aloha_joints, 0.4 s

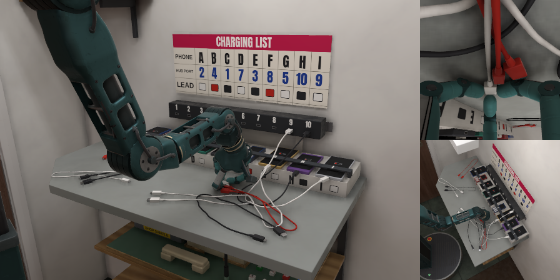R joints -12 13 87 -4 -65 -123, 514 156 6, 5 50 -87, -82 51 25, 13, tips 0 -18 137, 17 10 136, -7 4 137. Torso joints 756. Base. Camera -127 -645 491, 57 76 -33, 79 -61 -3
[-0.209, 0.224, 1.510, -0.074, -1.137, -2.145, 0.09, 0.000, -0.018, 0.137, 0.017, 0.010, 0.136, -0.007, 0.004, 0.137, 0.756, 0.000, 0.000, 0.000]

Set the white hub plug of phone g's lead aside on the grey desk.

[-0.209, 0.223, 1.505, -0.074, -1.131, -2.145, 0.00, 0.000, -0.012, 0.134, 0.010, 0.006, 0.133, -0.002, 0.002, 0.133, 0.756, 0.000, 0.000, 0.000]
